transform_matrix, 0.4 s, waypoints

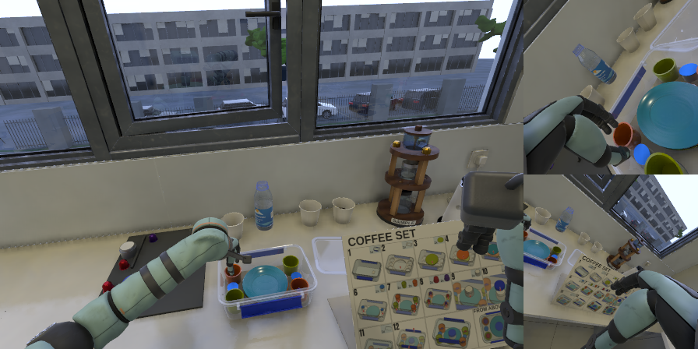R 363 -78 1212, 0 -1 -100, 100 0 0, 81, tips 13 -10 103, 18 89 104, 3 90 105. L 586 325 876, 1 1 -100, -96 -27 -2, 30, tips 13 -18 105, 18 -60 106, 3 -60 105. Base. Camera 153 36 1394, 83 36 -43, 38 -92 -5
right matrix: 0.000 1.000 -0.003 0.363 1.000 0.000 -0.005 -0.078 -0.005 -0.003 -1.000 1.212; gripper: 0.081; thumb: 0.013 -0.010 0.103; index: 0.018 0.089 0.104; middle: 0.003 0.090 0.105
left matrix: 0.270 -0.963 0.013 0.586 -0.963 -0.269 0.012 0.325 -0.008 -0.015 -1.000 0.876; gripper: 0.030; thumb: 0.013 -0.018 0.105; index: 0.018 -0.060 0.106; middle: 0.003 -0.060 0.105
base: 0.000 0.000 0.000

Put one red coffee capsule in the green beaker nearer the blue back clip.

right matrix: 0.000 1.000 -0.002 0.363 1.000 0.000 -0.006 -0.078 -0.006 -0.002 -1.000 1.212
left matrix: 0.463 -0.886 0.001 0.540 -0.886 -0.463 0.010 0.469 -0.008 -0.006 -1.000 0.874; thumb: 0.012 -0.018 0.105
